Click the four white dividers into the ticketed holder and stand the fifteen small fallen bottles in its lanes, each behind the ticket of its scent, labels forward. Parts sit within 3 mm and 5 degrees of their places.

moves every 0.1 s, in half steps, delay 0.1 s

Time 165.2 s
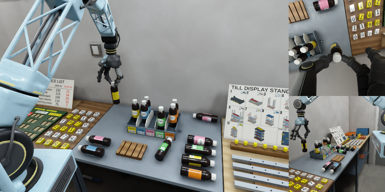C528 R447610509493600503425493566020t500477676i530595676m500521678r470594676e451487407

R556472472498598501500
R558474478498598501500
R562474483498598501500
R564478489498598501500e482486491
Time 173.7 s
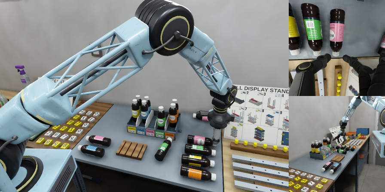C528 R581662433505599514534486593035t500470676i530625657m500529678r470624657e509517369

hold
hold
hold
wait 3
R501518502500498500500
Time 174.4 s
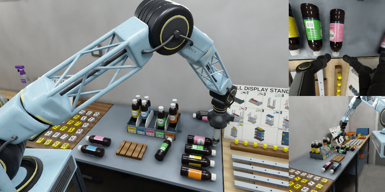C528 R580662433505599514534485593035t500470676i530625657m500529678r470624657e509517369

R501538502t500502500m500498500
R503548501t500502499i500499501m500496499
R503542503t500505499i500495505m500492498r500495504
R499526503t500503500i500501500m500498500r500501500
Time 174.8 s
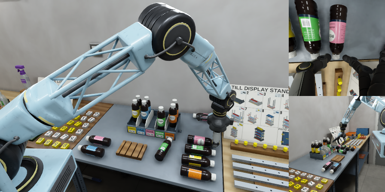C528 R581668433505599514533486593033t500471676i530625657m500527678r470624657e511522370

R498512501t500504501i500501499m500497501
Rt500499501m500497501
Rt500501500m500498500
R500500500t500505499i500500499m500493498r500497503
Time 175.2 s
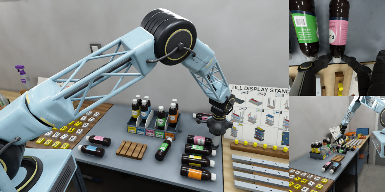C528 R581672433505599514533485593025t500474676i530623659m500523678r470625657e512524371

Rt500508497i500497503m500490496r500493506
Rt500508497i500493505m500489496r500493506
Rt500508497i500493506m500489496r500492506
Ri500492506r500492506
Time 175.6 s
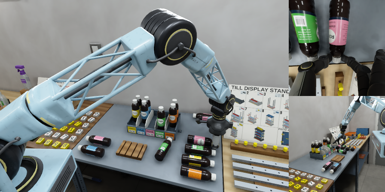C528 R581672433505599514533485593022t500475675i530617663m500521677r470620661e512524371

R498490501i500492505r500492506
R494476502501498502500t500507498i500493505r500492505
R487456505502496506500r500492505
R479438507504496511500i500495503r500492505
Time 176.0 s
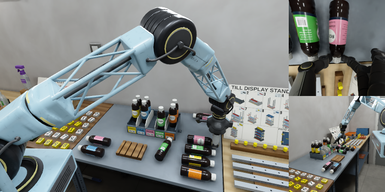C528 R580670434504599514533485593022t500476675i530608670m500521677r470611668e511523371

R468422513504496518500i500500499r500492505
R457414517503494522500i500502499r500493504
R442418522501494523500i500499501
R433430525501494523500i500495503
